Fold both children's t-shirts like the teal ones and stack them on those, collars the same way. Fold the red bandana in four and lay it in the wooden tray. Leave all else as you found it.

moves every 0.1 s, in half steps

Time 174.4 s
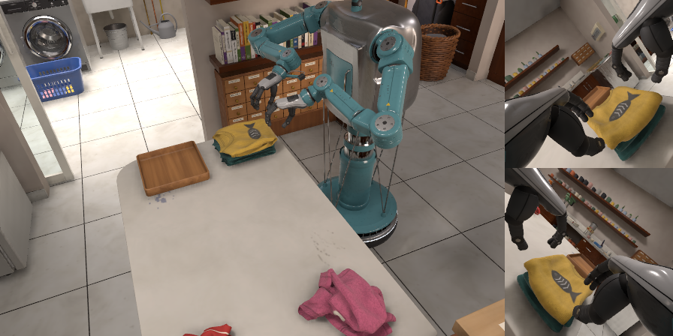C538 R498693599474593474424464445044t515517624i521577625m504576625e498659692 L511692564463593501592537512045t515483624i521424625m504423625e593668507

R490486492510476493500e488460522 L507476452500510488500
R491484489511470491500e490454521 L508472442498512487500
R491482489511468491500e491454520 L507470438497512485500
R489480490512466492500 L509468437497514485500
R489482490512466492500 L509468437497514485500
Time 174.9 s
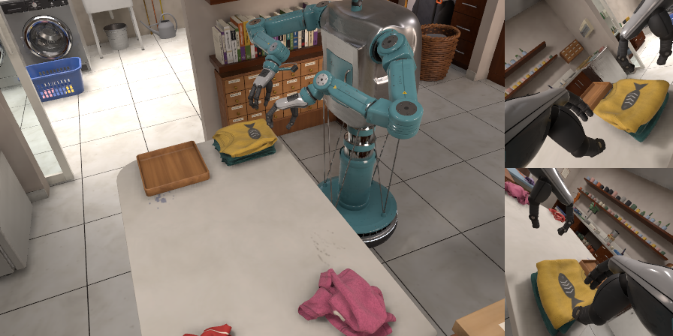C538 R496689596487597478440475424046t515516624i521578625m504578625e496648696 L514685550474597503597526501046t515484624i521423625m504422625e603653499

R491482489513468494500 L509470437497512485500
R491482489513468494500 L508470440496512486500
R491482489514468496500 L509470444496512486500
R491484489512472497500 L509472448497512488500
R495488492511478498500 L506478458496510491500
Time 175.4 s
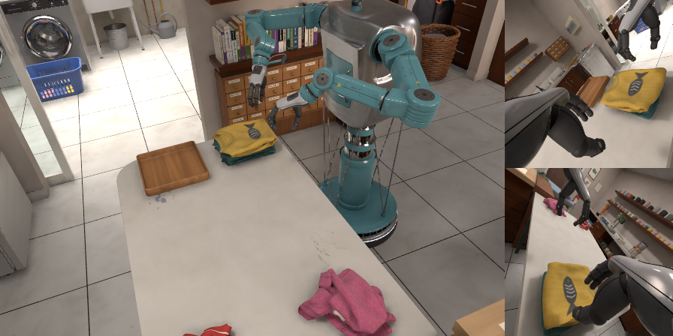C538 R494684594496599488463487408046t515516624i521578625m504578625e494638695 L517677534487599502599513490046t515484624i521423625m504422625e610644496

R497492495506484498500 L503486472497506492500
L502494484
R500498500502498499500
hold
hold
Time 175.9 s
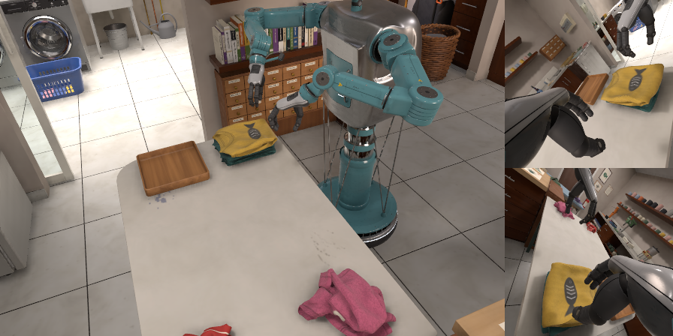C538 R494683593497600491470490405046t515516624i521578625m504578625e494636693 L517675530490600501599510487046t515484624i521423625m504422625e611643496

hold
B500502500
B501507500
B502515500
B503523500
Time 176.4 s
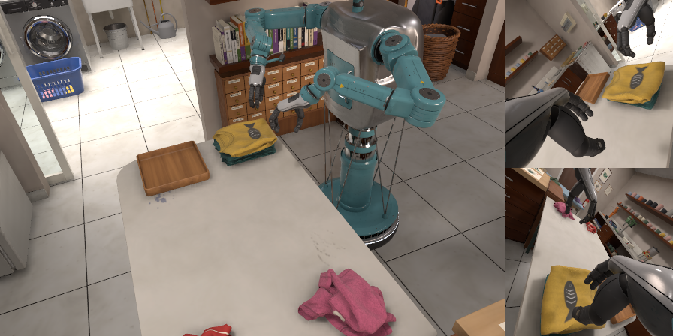C538 R494683589497600491470490405046t515516624i521578625m504578625e495636690 L518675526490600501599510487046t515484624i521423625m504422625e611643493

B504530500
B505536500
R499500498 B505543500
B506549501
B507554501
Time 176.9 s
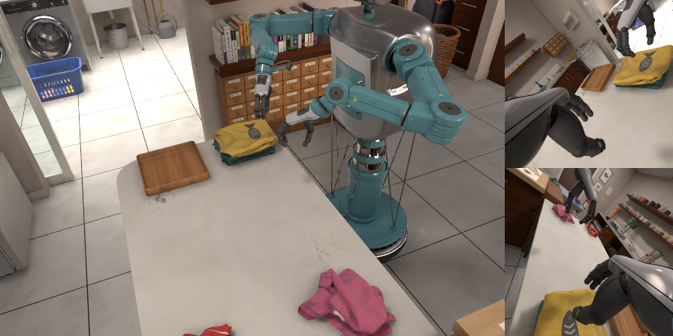C538 R500683566497600491470490405046t515516624i521578625m504578625e500636670 L524675503490600501599510487046t515484624i521423625m504422625e617643472

B508558500
B508562500
B508565500
B508567500
B509569500
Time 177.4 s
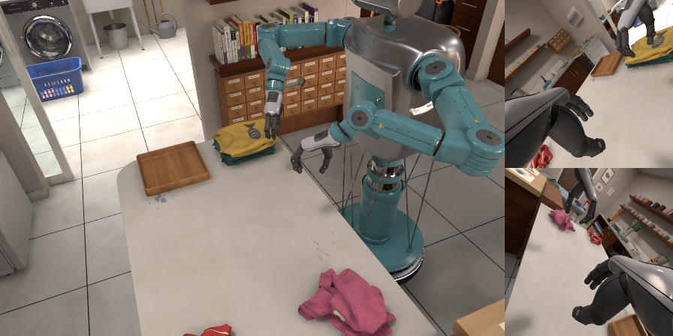C538 R509683532497600491470490405046t515516624i521578625m504578625e508636635 L533675468490600501599510487046t515484624i521423625m504422625e625643438

B509570501
B509569501
B508568500
B508567500
B508564500
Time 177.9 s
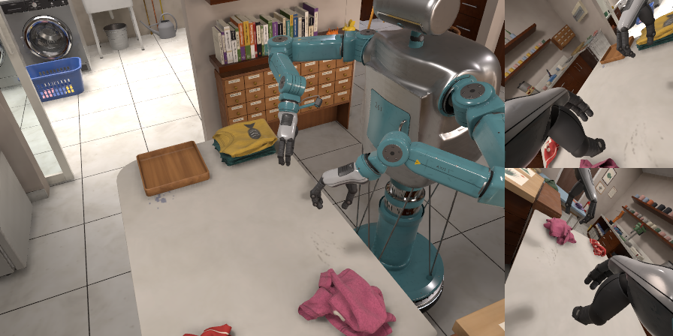C538 R518683494497600491470491405046t515516624i521578625m504578625e517636598 L542675431490600501599510487046t515484624i521423625m504422625e635643401

B508560500
B507556500
B507551500
B506546501
B505540501
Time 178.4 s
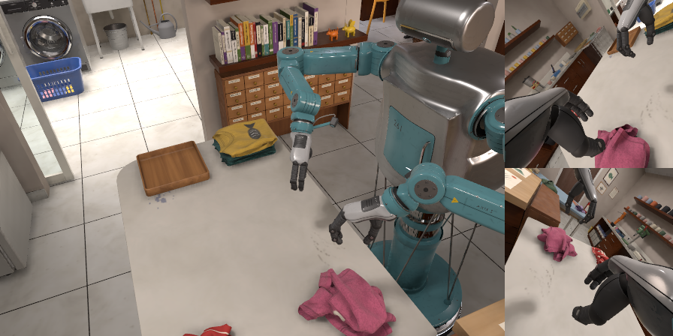C538 R525683466497600491470491405046t515516624i521578625m504578625e525636568 L549675403490600501599510487046t515484624i521423625m504422625e642643371

B504533500
B503526500
B502519500
B502511500
hold
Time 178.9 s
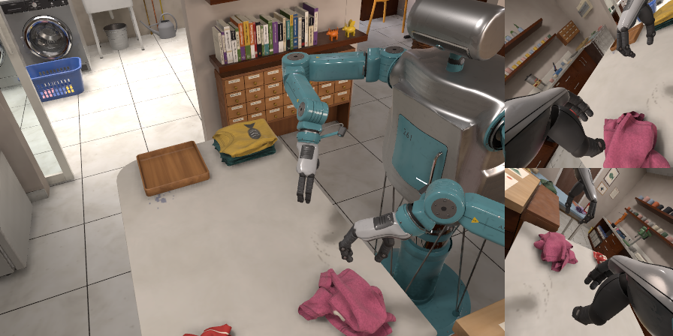C538 R528683455497600491470491405046t515516624i521578625m504578625e528636556 L552675392490599501599510487046t515484624i521423625m504422625e645643358

hold
hold
hold
hold
hold
R500502500
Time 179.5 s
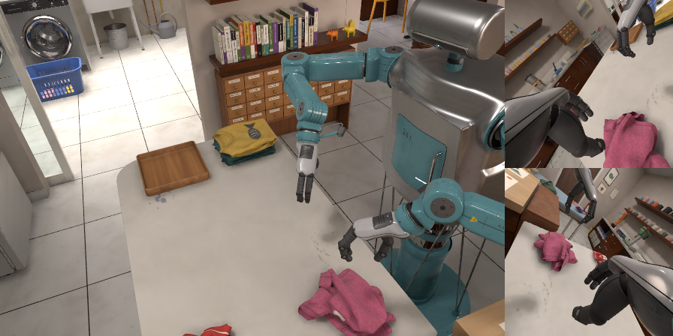C538 R527683456497600491470491405046t515516624i521578625m504578625e528636556 L552675392490600501599510487046t515484624i521423625m504422625e645643359

R503508493497494502500
R506516484492486503500
R511526476488478503500
R514534470485474503500
R516540466482470502500
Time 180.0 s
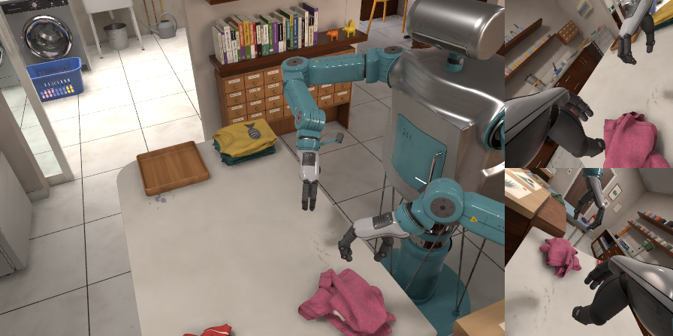C538 R530688451497598483484483403046t515516624i521578625m504578625e528641555 L552675392490600501599510487046t515484624i521423625m504422625e645643358

R515542464482470502500
R515540464482470502500
R514538467484470501500
R511532473486476500500
R506522480488484500500
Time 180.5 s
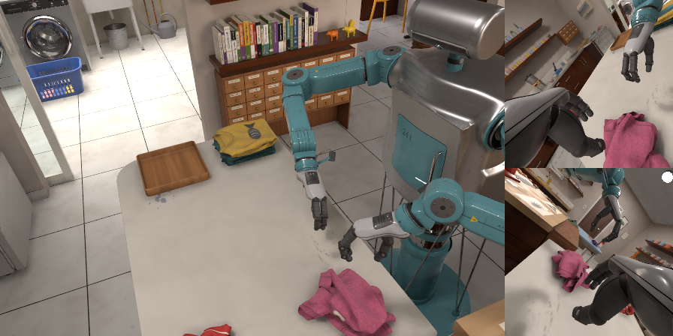C538 R534698441503595469510468406046t515516624i521578625m504578625e529649550 L552675392490600501599510487046t515484624i521423625m504422625e645643358

R502512489493492500500e502508492
R502502496497496499500
R500500500
hold
R500500500
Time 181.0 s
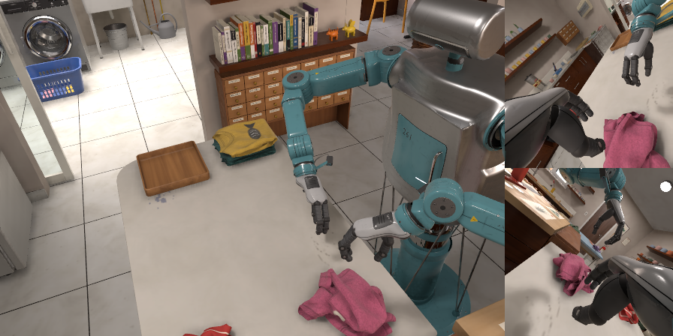C538 R534699440505594466513465407046t515516624i521578625m504578625e529650549 L552675392490600501599510487046t515484624i521423625m504422625e645642359

hold
hold
R503500498500502500500 L501498497
R508502495500504500500 L499496496
R513506491498508501500 L497492492
R518506488497510499500 L498490489
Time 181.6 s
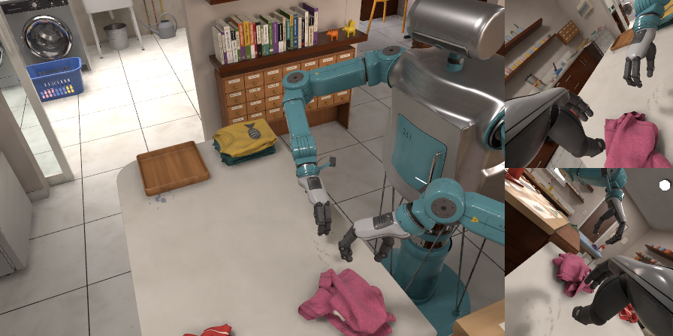C538 R536700439503594465510465407046t515516624i521578625m504578625e529650548 L552674391490600501599510487046t515484624i521423625m504422625e645642358

R523508485496510498500 L498488487
R526512481497512499500 L499484484500502500500
R526514478496512501500 L499482484
R525514476496512501500 L498482482
R524516475496512501500 L499484484
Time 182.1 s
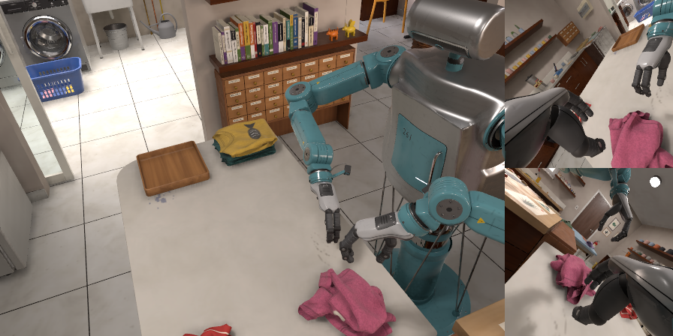C538 R542703434501593462501462407046t515516624i521578625m504578625e532661545 L551670387490600501599510486046t515484624i521423625m504422625e646641358

R522518471494512502500 L499482484
R519518474494512502500 L500482486
R517520472496510501500 L502482484
R516520470496510501500 L503482486
R515522469496508501500 L505480485
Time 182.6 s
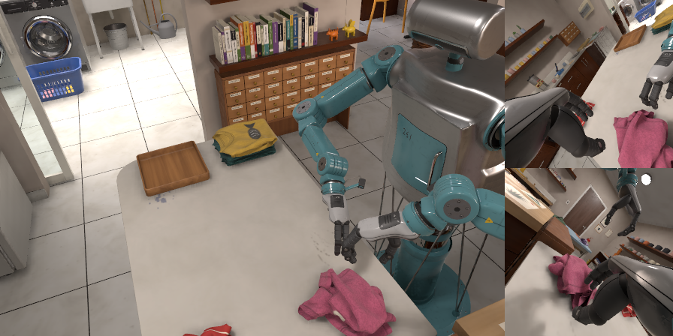C538 R547708426496591458492458409046t515516624i521578625m504578625e539674540 L552666383490600501599510486046t515484624i521423625m504422625e646640358

R514522470494506502500 L506480487
R513524468494506502500 L506480487
R510526467496506501500e523526473 L504480488
R508526468496506501500 L504480488
R506522472496504501500 L502484489
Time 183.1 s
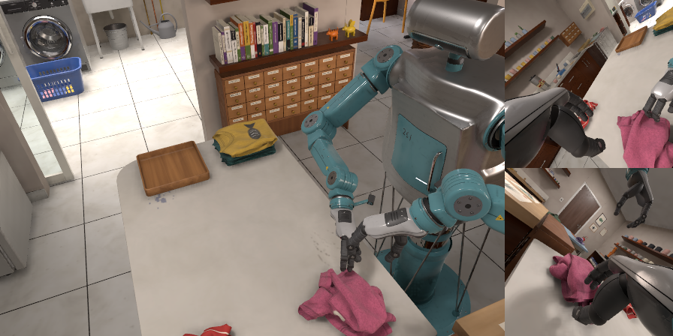C538 R550714418494589455487454412046t515516624i521578625m504578625e546682533 L553660380490599501599510486046t515484624i521423625m504422625e647638358

R505518478496502501500 L503486491
R502514482 L503490493
R501512487498502501500 L502492496
hold
L500498500
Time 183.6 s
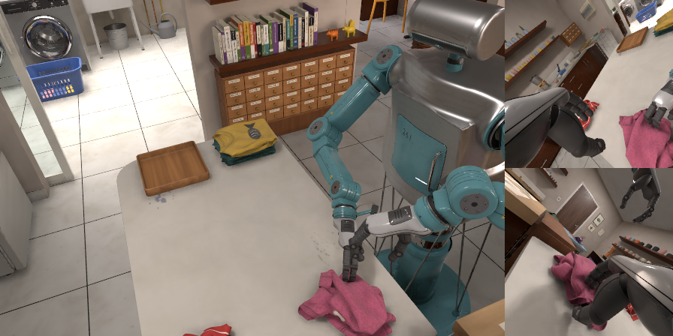C538 R551717413492588453486452413046t515516624i521578625m504578625e550685529 L554658379490600501599510487046t515484624i521423625m504422625e647638358

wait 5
L499500503
hold
hold
hold
Rt500502500m500499500
Rt501507500i500497500m500498500
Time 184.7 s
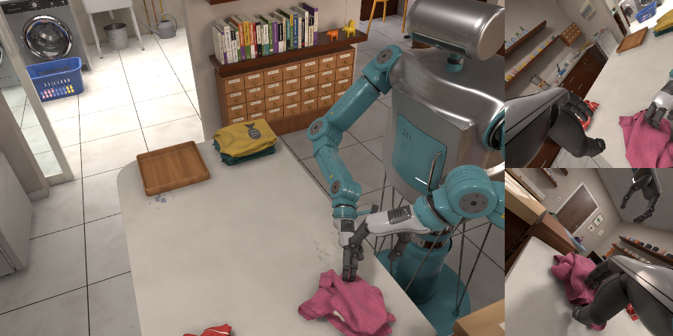C538 R551717413492588453486452413046t515517624i521578625m504578625e550685529 L553658379490600501599510486046t515484624i521423625m504422625e647638358

Rt500503500i500496500m500496500
Rt500507499i499495499m500497499
Rt500499500i500499500m500498500
Rt500503500i500498500m500499500
Rt500506499i500496500m500498500
hold
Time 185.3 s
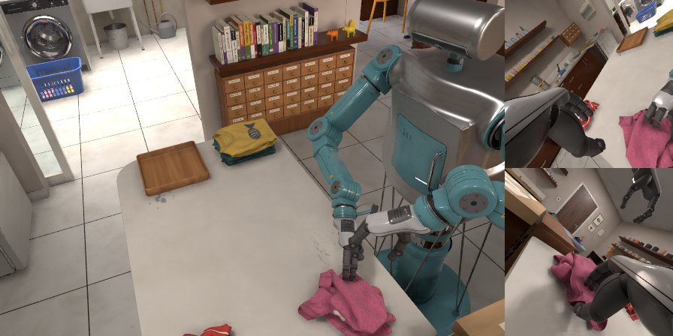C538 R551717413492588453486452413034t515524624i521572625m504573625e550685529 L553658379490600501599510486046t515484624i521423625m504422625e647638358

Rt501510498i500494499m500496499
Rt501508499i500495499m500496499
Rt501512498i500492499m500494499
Rt500508498
Rt500509497i500493498m500494499
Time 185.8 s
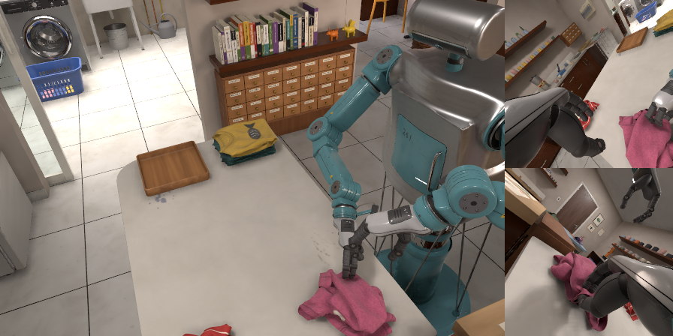C538 R551717413492588453486452413011t516538621i521562624m504567624e550685529 L553658379490600501599510486046t515484624i521423625m504422625e647638358

Rt500503499i500496499m500496500
Rt500502500i500497500m500497500
hold
Rt500505499i500496499m500497499
Rm500497500
Rt501509497i499493498m500495499
hold
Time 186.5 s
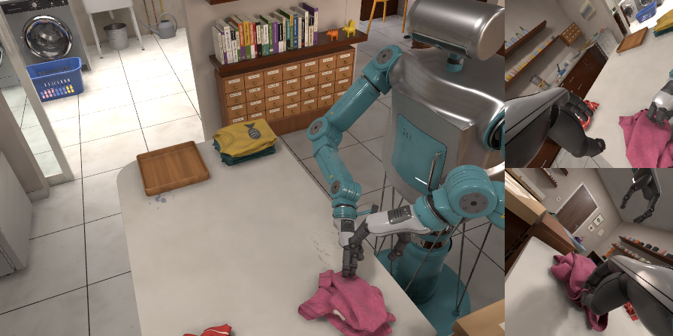C538 R551717413492588453486452413000t516544620i521557623m504560623e550685529 L553658379490600501599510486046t515484624i521423625m504422625e647638358

Rt502514494i499489496m500494498
Rt502516493i500487495m500494498
Rt502517492
Rt502517492i499486495m500496499
Rt502517492m501495499
Ri499486495
Rt503518491i500485494m501495498
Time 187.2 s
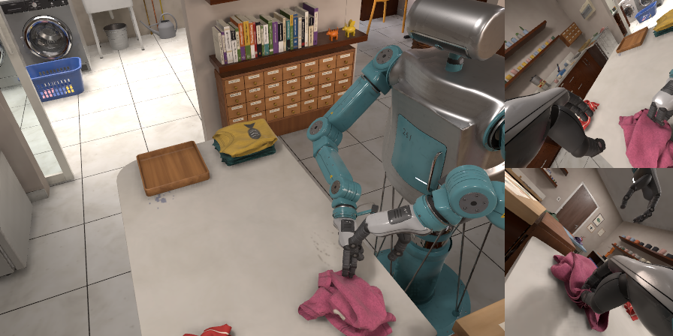C538 R551717413492588453486452413000t516545621i521556624m505555623e550685529 L553658379490600501599510486046t515484624i521423625m504422625e647638358

Rt503519491m500494498
Ri498485494
hold
Rt502520490i498484493
Rm500494498
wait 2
Rt503521490m501494497
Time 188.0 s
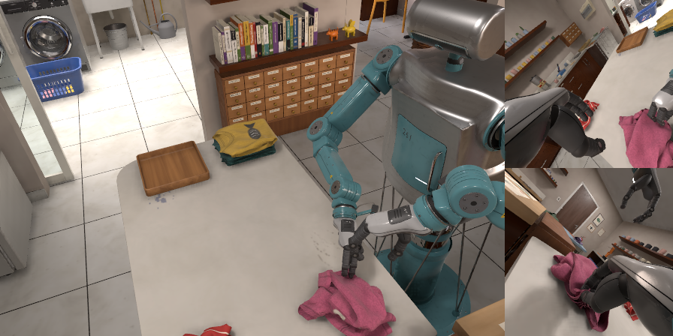C538 R551717413492588453486452413000t515545621i521555624m504553624e550685529 L553658379490600501599510486046t515484624i521423625m504422625e647638358

R500496500
R498488501
R495478503i499483493
R495472503502500499500
R493464504
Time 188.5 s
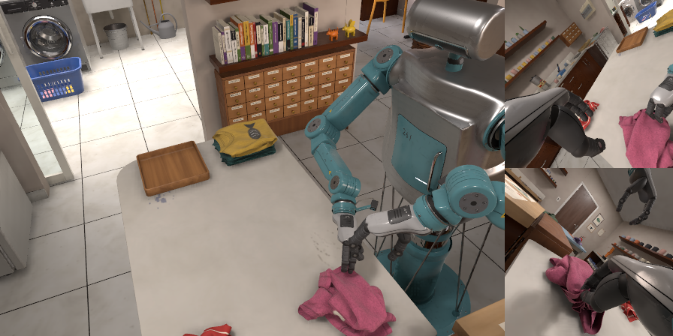C538 R550712414493588454486453413000t516545622i521555625m504554624e548683530 L553658379490600501599510486046t515484624i521423625m504422625e647638358

R492458505503502501500i499483492m500493497
R488452508503502501500
R485446510504504499500
R482442512t503522490
R481440515503504498500e473460506
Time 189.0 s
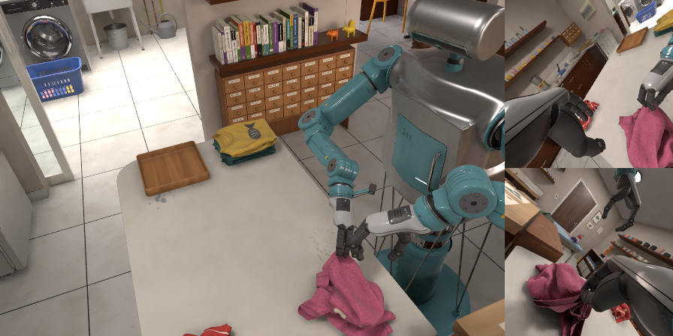C538 R546699417492589456483455412000t515545622i520555625m504553624e542676530 L553658379490600501599510486046t515484624i521423625m504422625e647638358

R478440517503506498500i500482492e474460508
R476444518504506499500t504522489m501492496e477464508
R473448520503506501500e479468511 L500502500
R470450524503506501500e479468516
R468452528503508498500e480468518
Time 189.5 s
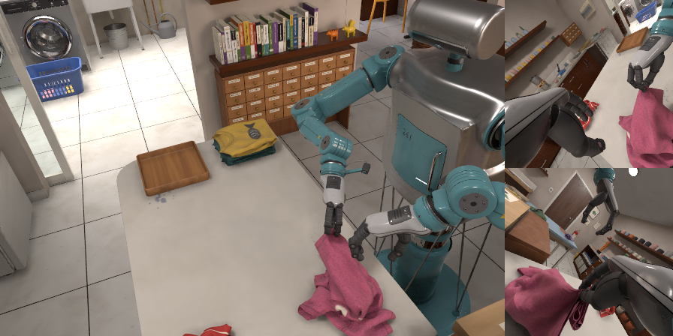C538 R539685422490591459478458412000t518546622i525554625m504552624e536667533 L553658379490600501599510486046t515484624i521423625m504422625e647638358

R466454529503510498500e482468519
R461454532504512499500
R463456534503510501500
R462460537502510499500
R463462538502512499500
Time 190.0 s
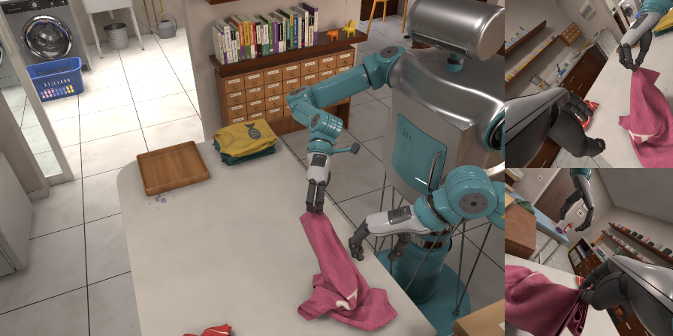C538 R529674431487592463469460414000t518546622i525554625m504552623e532659539 L553658379490600501599510486046t515484624i521423625m504422625e647638358

R463462538502512499500
R463464538502512499500
R466468539502512499500
R467468538500512500500
R467468541501512502500
